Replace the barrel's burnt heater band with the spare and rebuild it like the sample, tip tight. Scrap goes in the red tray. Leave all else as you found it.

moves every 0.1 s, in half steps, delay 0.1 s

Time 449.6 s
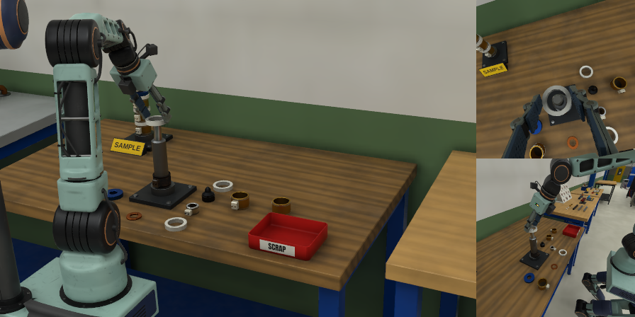C522 R432642686523586545589500454057e415570568

R436504553
R431530556
R436556551
R445574544
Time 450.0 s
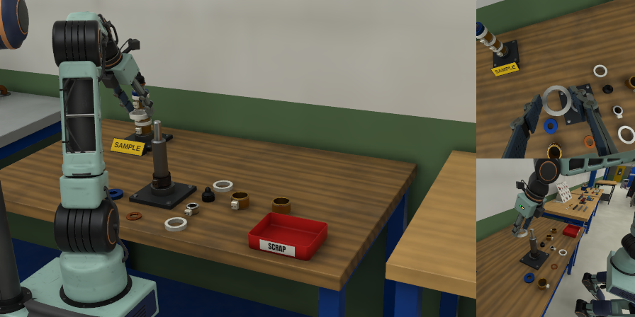C522 R418648697524587544588499453057e414573581

R462586531
R473594522
R480598517
R484596514
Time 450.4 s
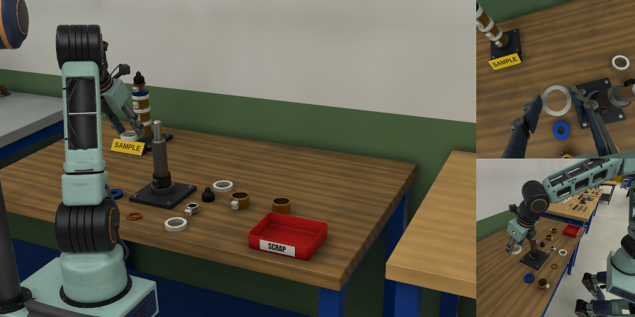C522 R412668703524586544588499453057e412577591

R485598512
R485600512
R489592510
R495586505
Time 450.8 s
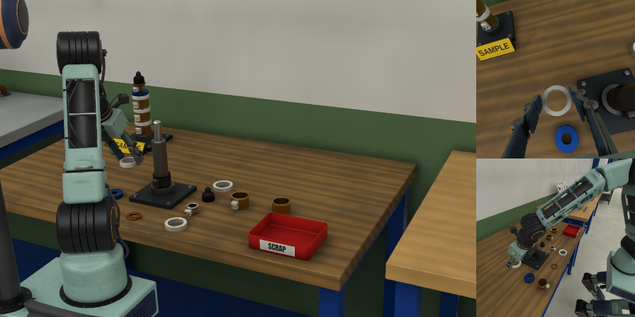C522 R409689706524586544588499453057e409583601

R496566501
R500546498
R500528498
R500518500
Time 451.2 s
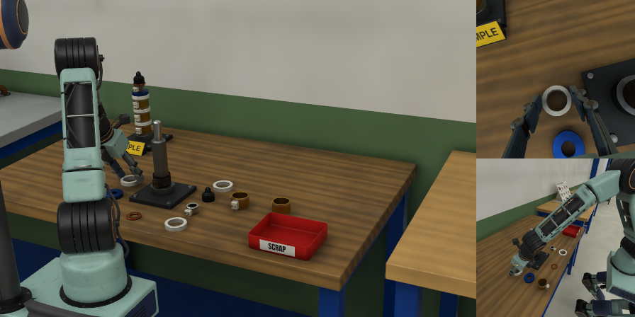C522 R408700706524586545588499453057e406587606

R500510500
hold
hold
R500500500
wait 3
R500500500500500500516
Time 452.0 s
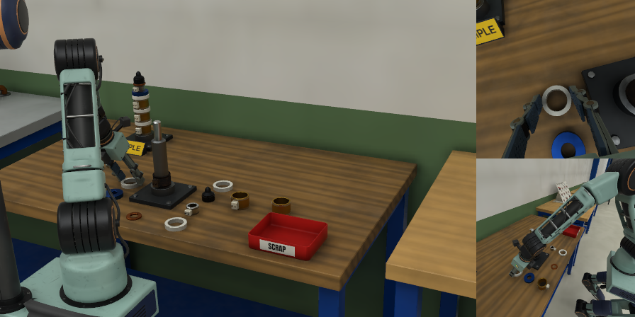C522 R408701706524586545588499453057e406587606

hold
hold
hold
R500492500
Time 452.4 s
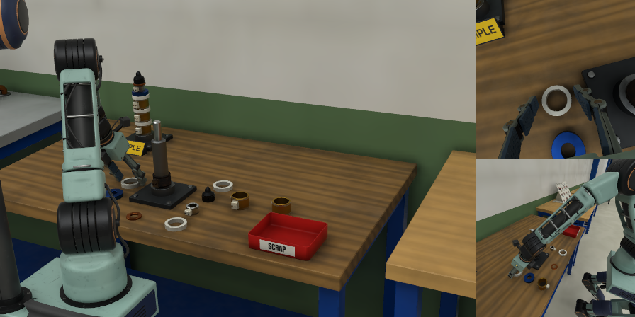C522 R408701706524586545588499453073e406587606

R497470494
R496444486
R497420476
R503412459498500500494
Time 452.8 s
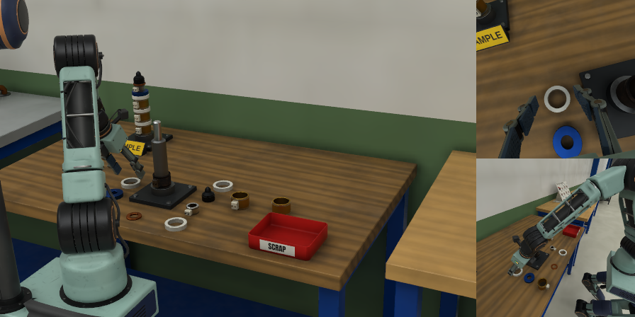C522 R408690703524586545588499453073e408582599

R514424436
R523442418
R530454409
R541464412
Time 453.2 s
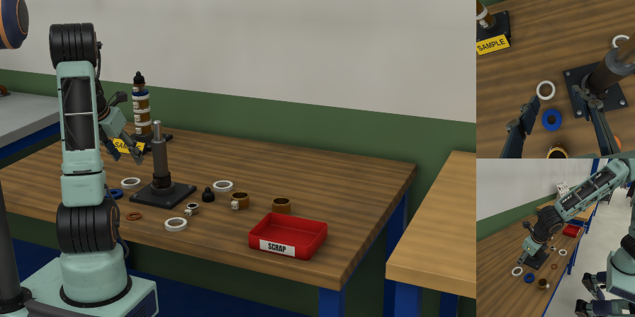C522 R412676687524586545589499454067e411573580

R564480421
R578502447
R575534488
R563556522
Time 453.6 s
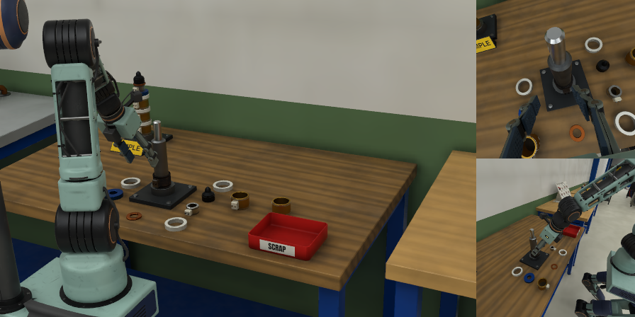C522 R427676676524586545589500454067e414570569

R544564539
R525554539
R514542528
R508528515
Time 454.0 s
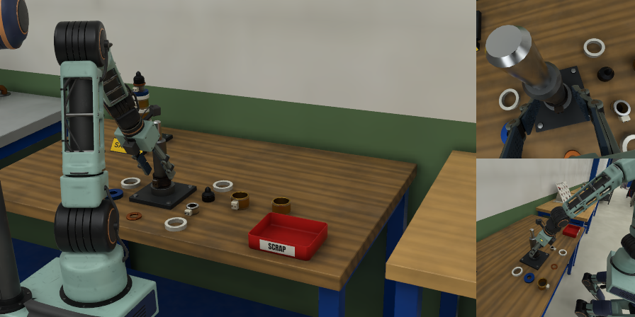C522 R434688683524587544589499454067e416574582

R503510508
hold
hold
R500500500500500500460
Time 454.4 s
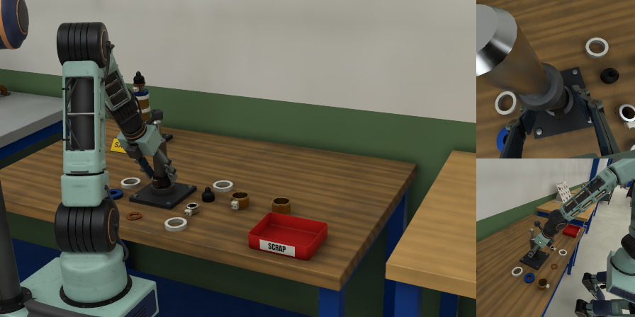C522 R434689684524587544589499453067e416574584

R500502500500500500460
R500502500500500500460
R500500500500500500460
R500500500500500500490
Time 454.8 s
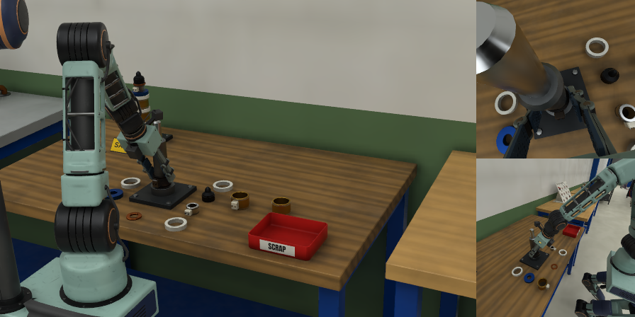C522 R434690684524587544589499454049e416574584

R500500500500500500490
R500500500500500500490
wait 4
R500486500
R500472500
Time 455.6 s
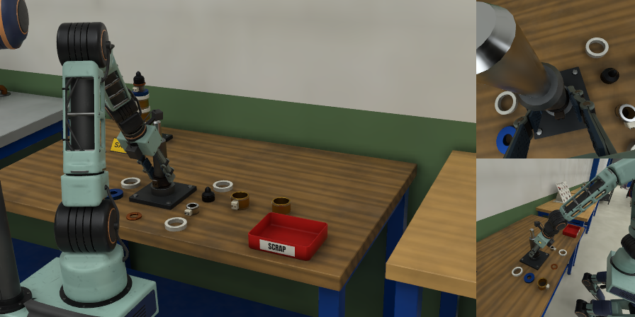C522 R434690684524587544589499454049e416574584

R500456500
R500448500
R500448500
R498438498
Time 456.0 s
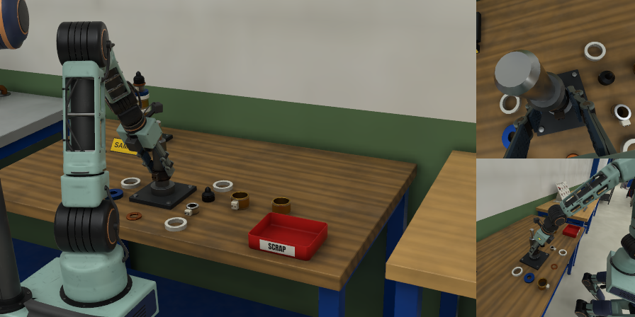C522 R434683684524587543589499453049e416573580

R499428496
R499420496
R500428498
R500420500
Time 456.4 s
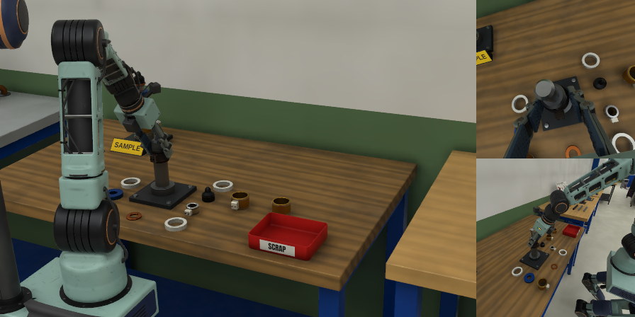C522 R434667684524587544589499454049e416571572

R500412498
R500408498
R500408500
R503414496500504500500
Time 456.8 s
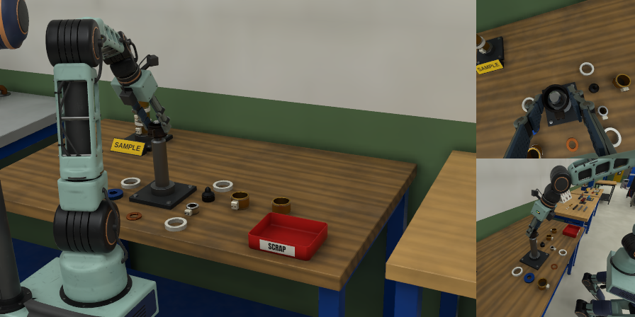C522 R434647684523587544589500454049e415570566

R520440481500514500500
R540462464500524500500
R560486448500528500500
R574502436500530500500
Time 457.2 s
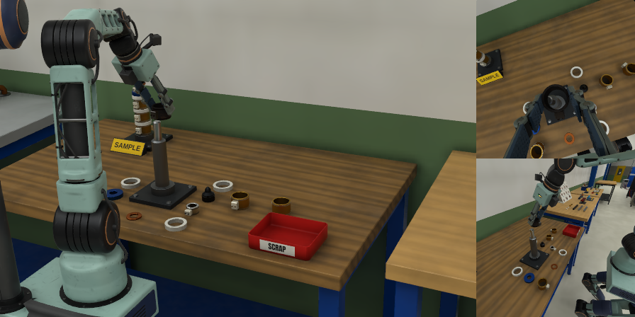C522 R442638677530587540581500441049e414569561

R581508427500532498500
R579508427498532498500
R581508429498532498500
R578510431498530500500
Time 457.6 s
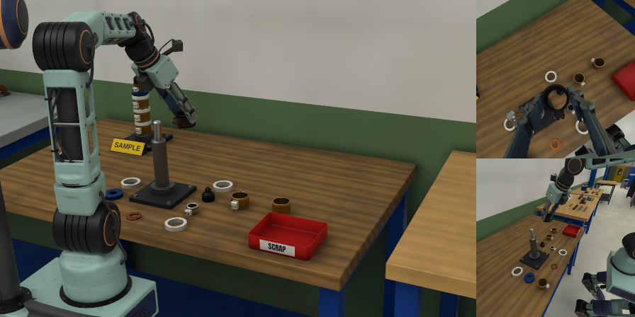C522 R460640661539586532565499424049e413568553

R577512429500530500500
R578518431500532498500
R578526431500534498500
R576534433498534500500
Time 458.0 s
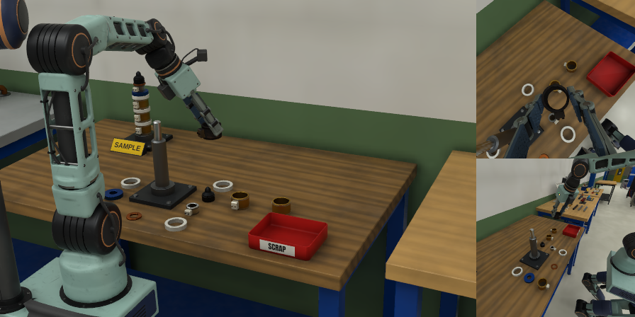C522 R476644646546586522545499411049e413568550

R574542436498532500500
R569550440500532498500
R565558443500532498500
R561562445500530498500
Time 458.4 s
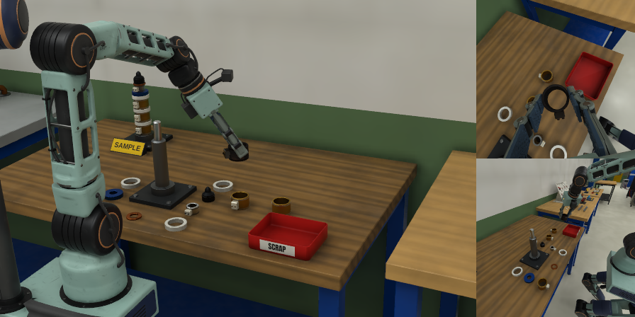C522 R492655633550586510521498402049e415568553

R560568448500530500500
R558572450500530500500
R558572452500530500500
R556572452500530498500
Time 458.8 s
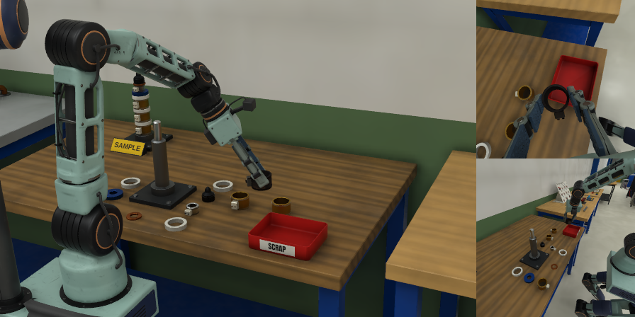C522 R505670622551586498499498400049e421569562

R552568455500528498500
R547560459500524498500
R534544469500518500500
R522528481500512500500
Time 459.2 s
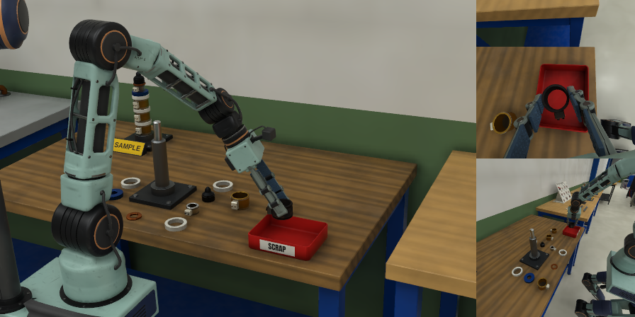C522 R515683613550586488480498402049e428572571

R511512490
hold
hold
hold
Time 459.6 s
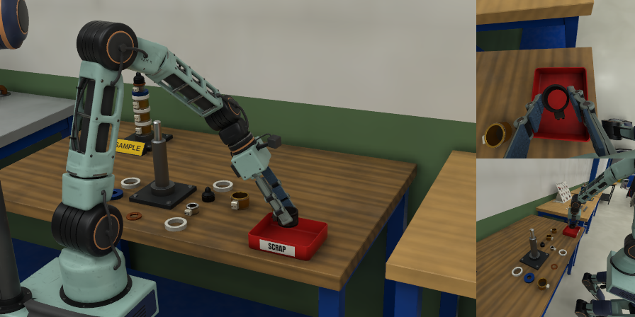C522 R517685612550586487478498402049e430572573

R498524500
R498548500
R500554500
R500542500
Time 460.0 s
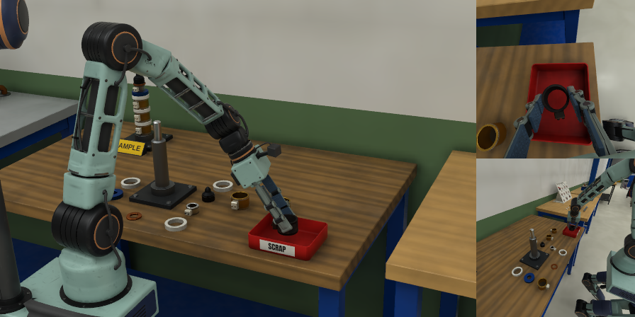C522 R517693612550586487478498402049e432574577

R498532500
R498520502
R500510500
hold
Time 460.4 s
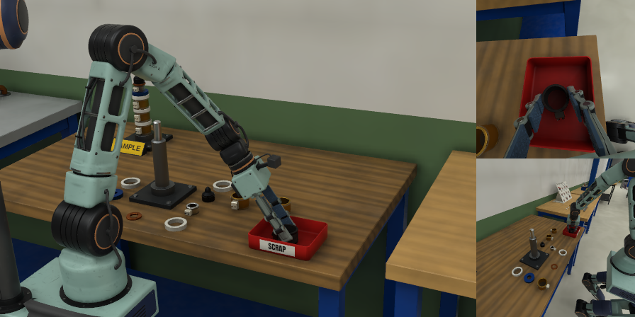C522 R516697612550585487478499402049e434575580

hold
R500500500500500500500
hold
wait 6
R500500500500500500515
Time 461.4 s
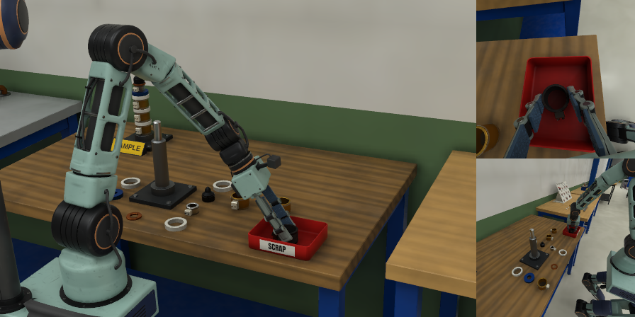C522 R516697612550585488478499402049e433575580

hold
hold
hold
R500494500
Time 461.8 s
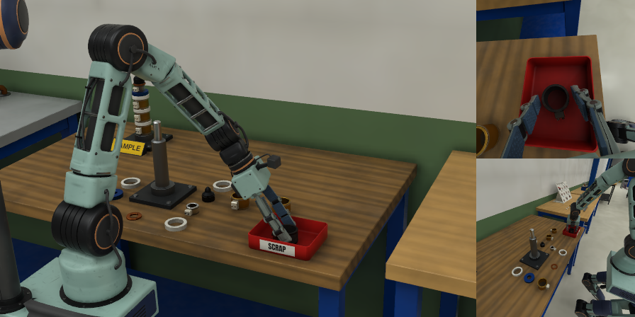C522 R516697612550585488478499402064e433575580

R500474500
R499452508500498502500
R499436534500494502500
R497436565500492500520
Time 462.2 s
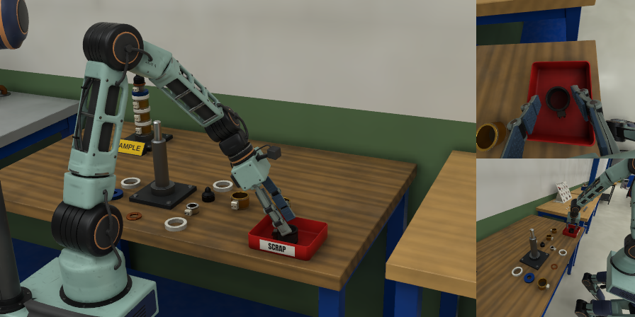C522 R516688615550586489480499402064e431573575

R496454589500492500500
R496476605500492500500
R497486609500492500500
R494490608500492500500
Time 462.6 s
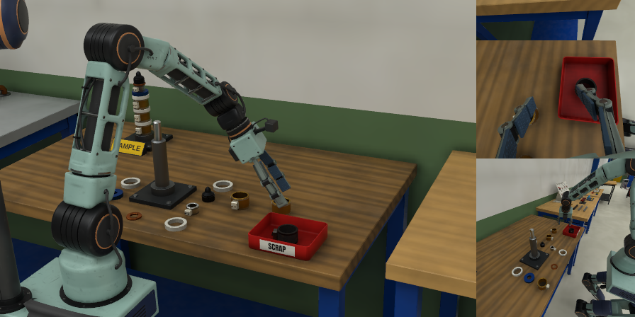C522 R515681636550586492486498401084e432576583

R495502598502492500500
R497516581502492498500
R499528551
R499530520500496500500
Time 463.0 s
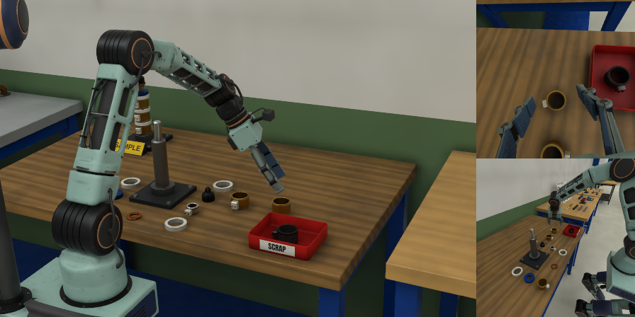C522 R514684653551586494491498400084e435582593

R501518504
R500506500502498500500
hold
hold
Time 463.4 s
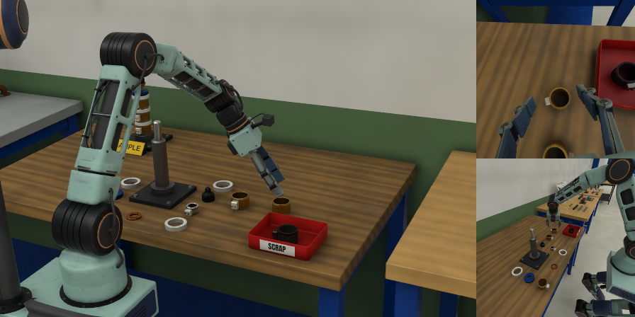C522 R514686654551586495492499400084e436582594

R500528500500496500494
R500554500500494500500
R500558500500494500500
R500544500
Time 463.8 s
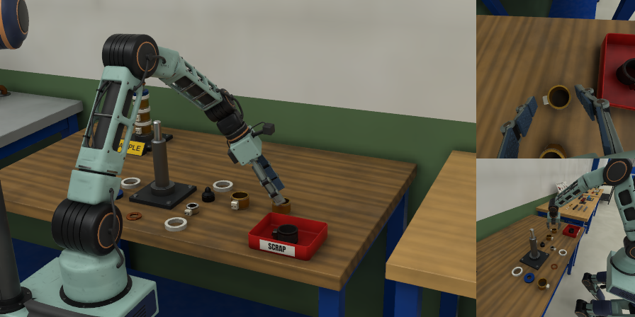C522 R514695654551586497495499400078e437584597

R500524498
R500510500
hold
hold
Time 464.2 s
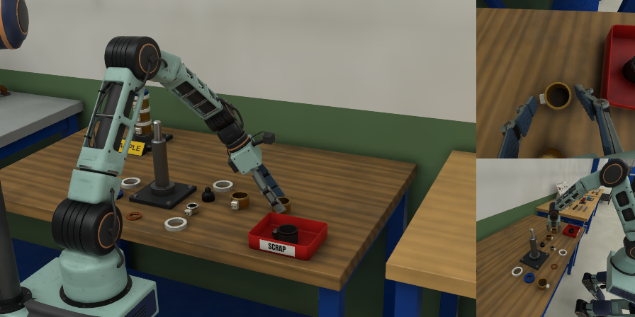C522 R514699654551586497496499400078e437585599

R500500500500500500477
hold
hold
hold
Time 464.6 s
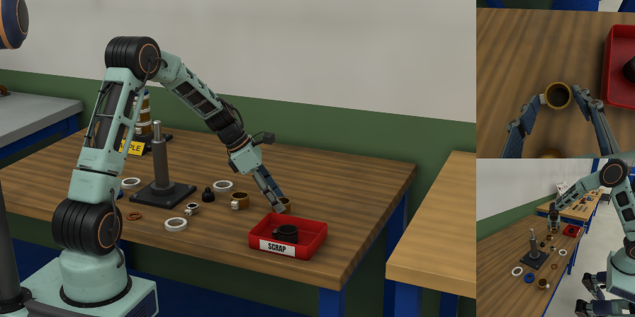C522 R514699654551586497496499400061e437585599

hold
hold
R500496500500498500492
R500476500500490500500
R500450498500482500500
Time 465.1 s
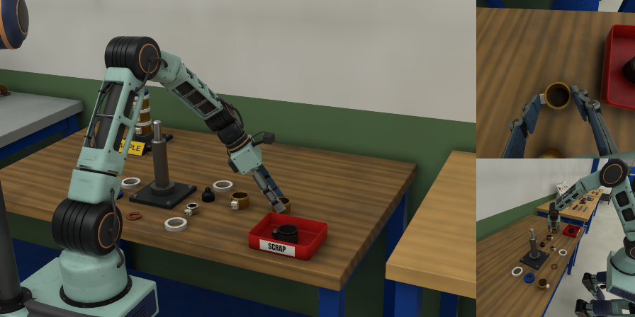C522 R514698654551586498497499400060e437584597

R492426499500476500500
R484416504498472500500
R477424507498468500500
R475438507498466500500
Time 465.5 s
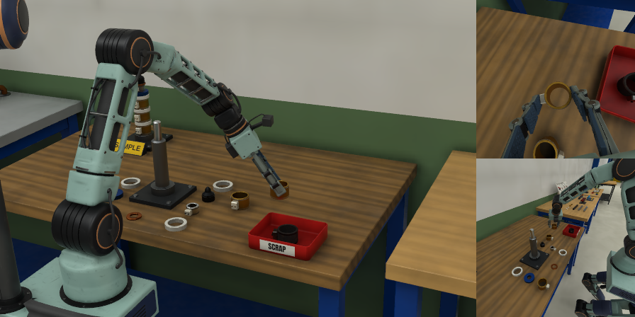C522 R512682654551586507517498401060e433577584

R471440508500464500500
R467436510500464500500
R465434511500464500500
R463432511500464502500
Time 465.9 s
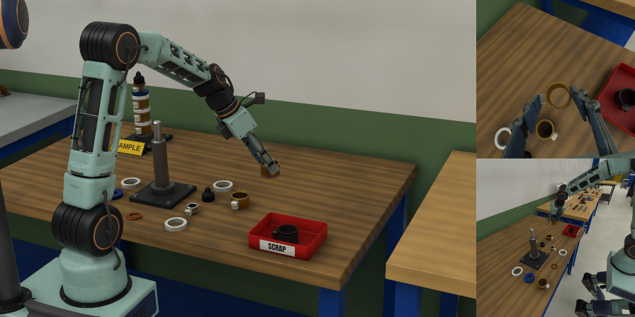C522 R505669656547586521543498410060e428572573

R465430511500462502500
R465432511498462500500
R463436513498464500500
R461442513500464500500
